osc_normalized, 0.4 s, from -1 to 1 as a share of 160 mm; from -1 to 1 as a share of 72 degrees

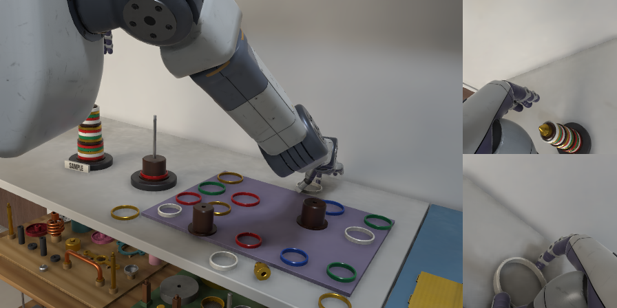R 722 -486 6, 28 -2 -96, 92 -28 27, 82, tips 55 7 103, 21 77 126, 4 132 119, -15 127 112, -33 115 95. L 640 110 338, 0 0 -100, -100 0 0, 96, tips 15 12 123, 21 -106 124, 4 -106 125, -13 -107 122, -28 -104 102. Base. Camera -427 -375 468, 94 11 -32, 14 -99 7

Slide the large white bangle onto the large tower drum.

[-0.035, 0.267, 0.254, 0.004, -0.005, 0.073, -0.41, 0.000, 0.000, 0.000, 0.000, 0.000, 0.000, 0.000, 0.000, 0.000, 0.000, 0.000, 0.000, 0.000, 0.000, 0.000, 0.000, 0.000, 0.000, 0.000, 0.000, 0.000, -1.00, 0.000, 0.000, 0.000, 0.000, 0.000, 0.000, 0.000, 0.000, 0.000, 0.000, 0.000, 0.000, 0.000, 0.000, 0.000, 0.000, 0.000, 0.000]
